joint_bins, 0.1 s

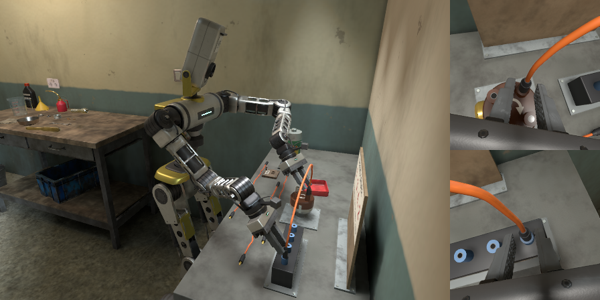R joints 37 -11 31 90 -6 -83 -36, 599 -306 129, 63 5 -77, 10 -99 2, 27. L joints 85 26 -100 98 41 -62 74, 561 37 163, 67 -15 -73, -25 -97 -3, 27. Torso joints 452. Base. Camera 830 -971 717, -50 78 -37, 84 54 -1

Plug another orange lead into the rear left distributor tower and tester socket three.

124 128 122 134 124 128 123 62 132 125 125 132 127 118 124 62 128 128 128 128
